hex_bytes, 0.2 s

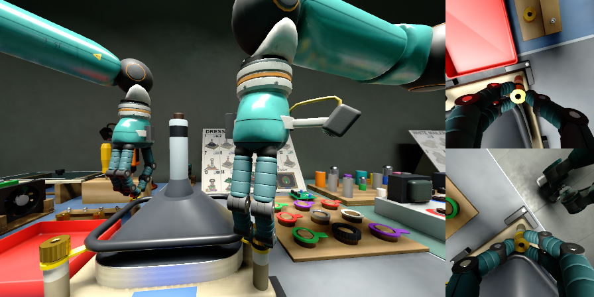R 46 96 174, 0 100 1, -48 1 -88, 10, tips 0 -14 145, 12 13 146, -12 13 146. L -189 96 323, 0 100 0, 21 0 98, 10, tips 0 15 145, 12 -14 146, -12 -12 146. Base. Head -7 2. Camera 198, 0 4 100, 100 0 0

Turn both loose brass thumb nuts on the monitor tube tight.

80B7FD802804804D8DFFF80080080080080E8008008008007F6801803803801D6FFFF800800800800800800800800800800800800800800
